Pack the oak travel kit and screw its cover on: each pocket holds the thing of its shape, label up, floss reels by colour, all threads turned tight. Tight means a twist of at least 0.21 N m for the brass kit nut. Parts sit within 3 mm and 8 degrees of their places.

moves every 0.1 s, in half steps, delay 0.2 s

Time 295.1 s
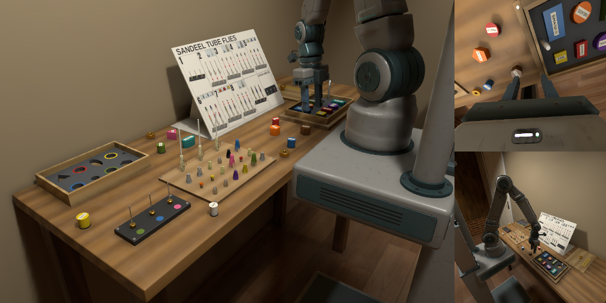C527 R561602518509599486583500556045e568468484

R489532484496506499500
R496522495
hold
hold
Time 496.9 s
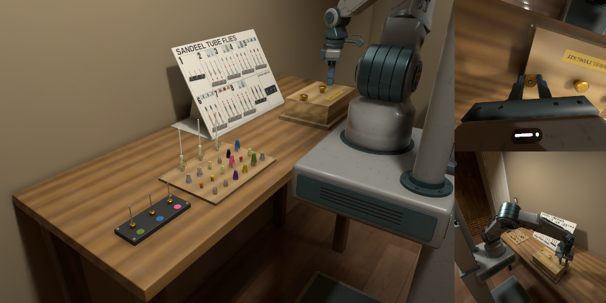C527 R591600579500600500458500409027e623495511

hold
hold
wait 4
R502496499500524500500
R502496499500542500500
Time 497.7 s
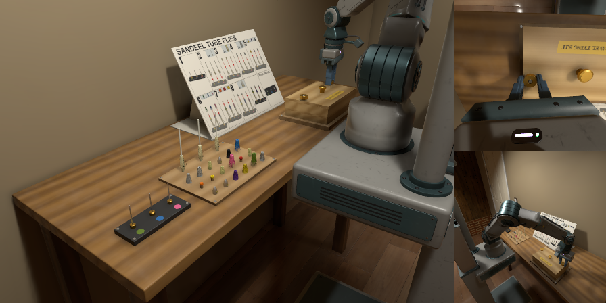C527 R591600579500600500447500415027e622494511

R500496500502534499500
R500498500502514499500
hold
hold
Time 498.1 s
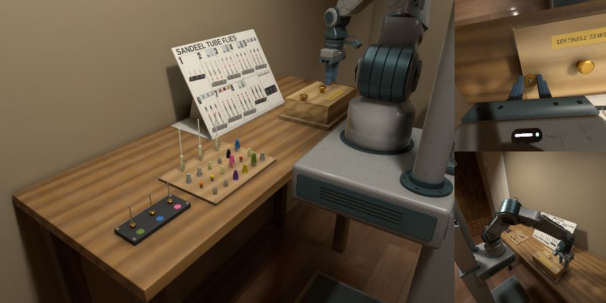C527 R591600579500600500433500426027e620493511

R500498500500500500510
hold
hold
hold
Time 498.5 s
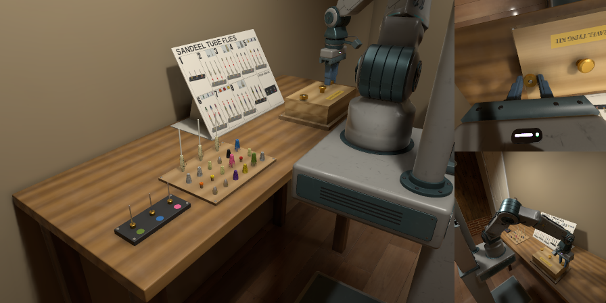C527 R591599579500600500432500427037e620493510

R500492500
R500478500
R501462496500498500533
R499450490500492500500
R499444480500482500500
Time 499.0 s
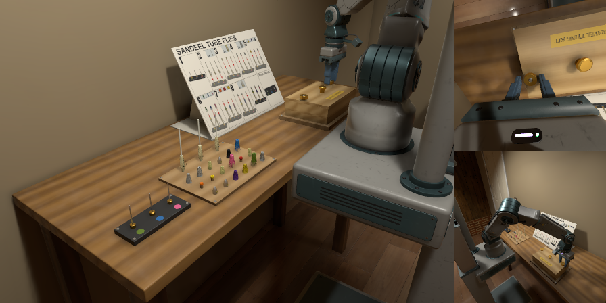C527 R591598579500600500432500427037e620492510

R498444469500472500500
R498448461500466500500
R497450459498462501500
R496454464498466501500
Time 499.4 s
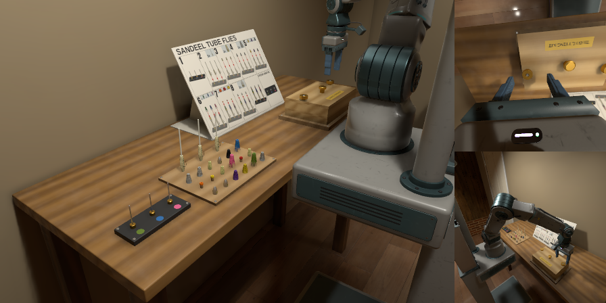C527 R591587575500600500441500420070e621486503

R498460469500472500500
R498470476500478500500
R498478484500484500500
R499488490498490501500
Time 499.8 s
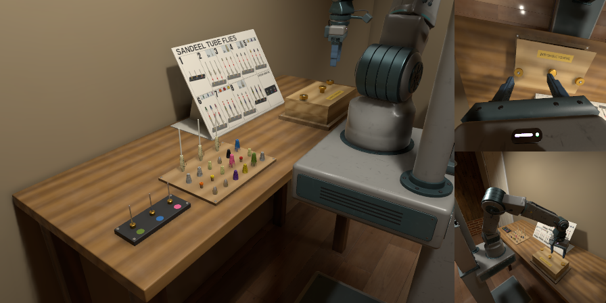C527 R591577567500600501463500407070e622479493

R501494496
hold
hold
hold
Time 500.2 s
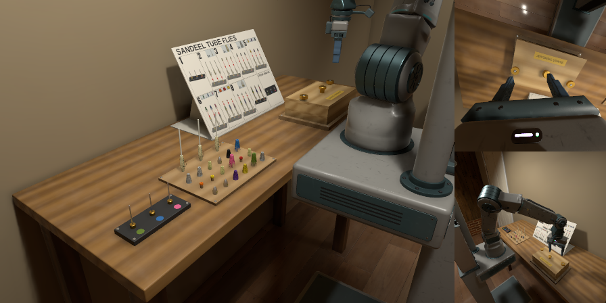C527 R591574565500600500469500405070e622479492

hold
hold
hold
hold
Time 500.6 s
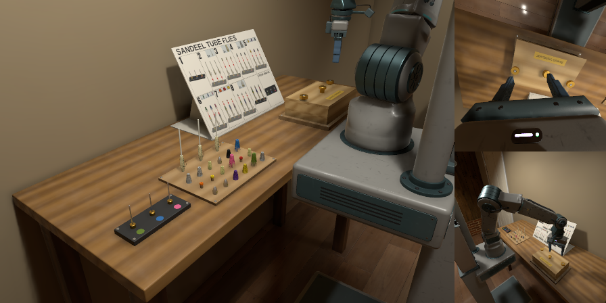C527 R591574565499600500469500405070e622479492

hold
hold
hold
hold
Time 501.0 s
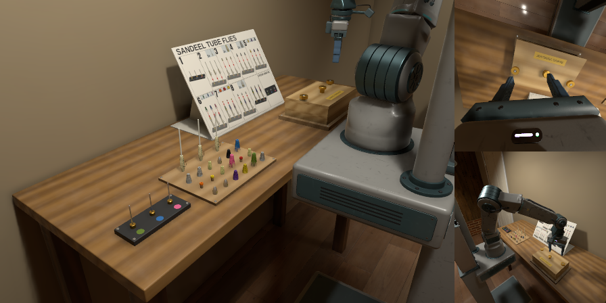C527 R591574566499600500469500405070e622479492

done
